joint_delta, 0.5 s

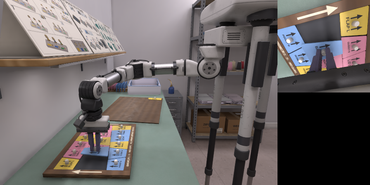R joints 14 87 -94 87 87 -86 -16, 736 277 53, 0 -1 -100, 100 -1 0, 12. Torso joints 646. Base. Camera 554 872 410, 3 -97 -23, -100 -3 -1

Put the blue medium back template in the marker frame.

R485495503483495501498488 T501
